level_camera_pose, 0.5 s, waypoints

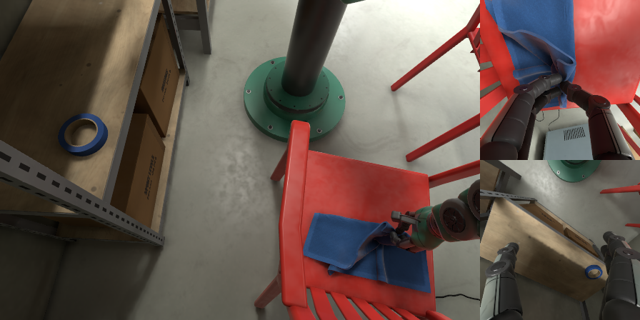R -207 315 736, 0 100 0, 58 0 -81, 126, tips 0 -75 146, 12 74 147, -12 74 147. L 407 697 106, 0 100 3, 36 -3 93, 0, tips 0 8 146, 12 -5 147, -12 -5 147. Camera 1226, 1 91 40, 100 -1 0
R448579434500600500558500419126t500500500i500500500m500500500 L602674277500600503536497593000t500500500i500500500m500500500

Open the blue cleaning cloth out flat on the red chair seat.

L614677293501600502583498556000t500475486i500521489m500519490
